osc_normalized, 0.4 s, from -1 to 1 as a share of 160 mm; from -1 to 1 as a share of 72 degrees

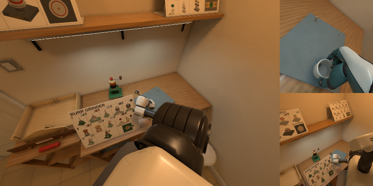R 245 -484 55, 16 2 -99, -40 -91 -8, 34, tips 15 13 124, 15 81 125, 7 43 74, -10 40 66, -21 39 60. Base. Head -55 49. Camera 35 -69 773, 38 -54 -75, -82 -58 0

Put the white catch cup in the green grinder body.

[0.000, 0.000, 0.000, 0.000, 0.000, 0.000, 0.64, -0.001, 0.065, -0.009, 0.005, -0.065, -0.012, 0.000, 0.000, -0.019, 0.000, 0.000, -0.016, 0.001, 0.000, -0.019, 0.000, 0.000, 0.000, 0.000, 0.000]
